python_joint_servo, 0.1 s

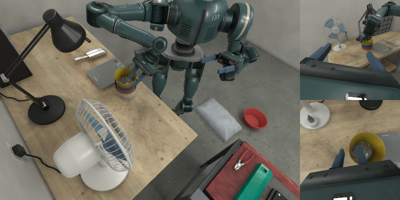R joints 108 57 -109 136 -116 106 116, 392 -303 161, 38 -51 -77, -68 -72 14, 35. L joints 15 9 -3 143 -111 76 -38, 362 40 280, 40 -92 -7, -87 -35 -36, 110. Torso joints 445. Camera 926 -249 781, -57 4 -82, -6 99 9
right.servo_j([1.884, 1.002, -1.905, 2.376, -2.032, 1.854, 2.018])
right.gripper.move(0.035)
left.servo_j([0.256, 0.164, -0.055, 2.499, -1.932, 1.332, -0.664])
left.gripper.move(0.110)
torso.move(0.445)

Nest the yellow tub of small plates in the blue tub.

right.servo_j([2.018, 0.933, -1.921, 2.339, -1.909, 1.841, 1.997])
right.gripper.move(0.051)
left.servo_j([0.257, 0.165, -0.054, 2.499, -1.931, 1.332, -0.663])
